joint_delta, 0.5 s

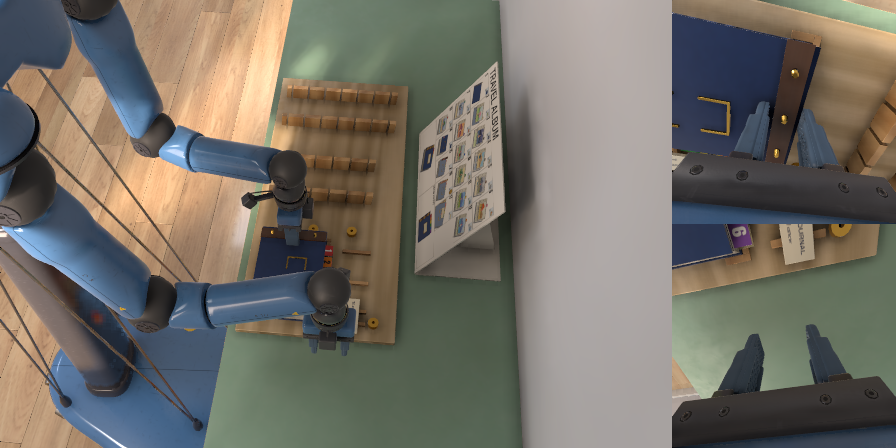R joints -2 13 93 0 -106 95, 514 -202 100, 0 0 -100, 100 -6 0, 48. L joints -21 2 102 0 -103 18, 422 84 69, 1 0 -100, 5 100 0, 34. Torso joints 751. Base. Camera 545 -805 1399, -2 57 -82, 100 4 0

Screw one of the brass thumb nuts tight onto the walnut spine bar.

R500500499500500500500 L516514533499453652500 B500500500
